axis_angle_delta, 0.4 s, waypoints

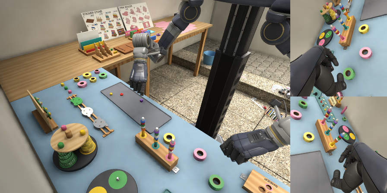R 482 -126 963, 3 2 -100, 72 69 3, 11, tips 18 28 106, 17 65 108, 6 43 74, -10 40 66, -22 39 59. L 471 320 942, 1 -2 -100, -66 75 -2, 11, tips 18 -29 106, 17 -65 108, 7 -44 74, -10 -40 66, -22 -39 60. Base. Camera 907 356 1444, -53 -58 -62, -74 67 0

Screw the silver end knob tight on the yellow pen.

done
